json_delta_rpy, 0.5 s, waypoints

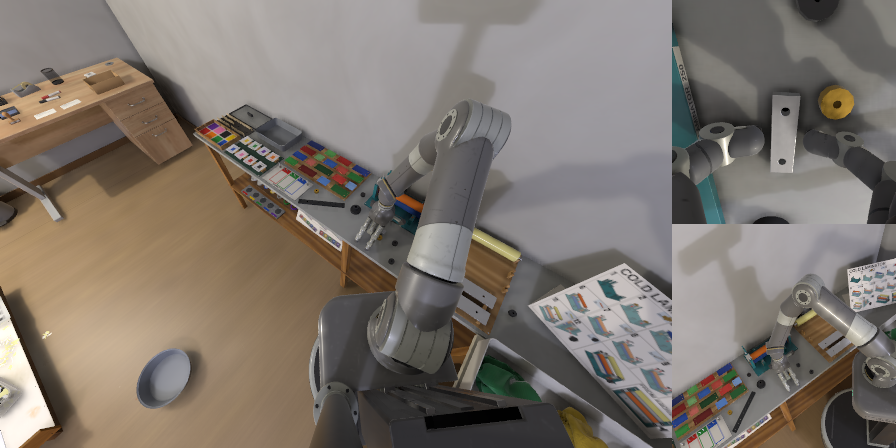R 542 -93 1, -1 0 -100, -67 74 1, 32, tips 0 -29 158, 30 125 157, 0 27 160, -30 122 159. Base. Camera 10 151 896, 54 -4 -84, -8 -100 0

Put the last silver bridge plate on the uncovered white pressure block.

{"arm": {"position": {"x": 0.3, "y": 0.5, "z": 0.3}, "grip": 0.13, "thumb": {"thumb_x": 0.0, "thumb_y": 5.0, "thumb_z": 0.0}, "index": {"index_x": 0.0, "index_y": -0.8, "index_z": -0.3}, "middle": {"middle_x": 0.0, "middle_y": -7.8, "middle_z": 0.0}, "ring": {"ring_x": 0.0, "ring_y": 2.0, "ring_z": -2.0}}, "base": {"forward": 0.1, "left": 0.0, "turn_left": 0.0}}
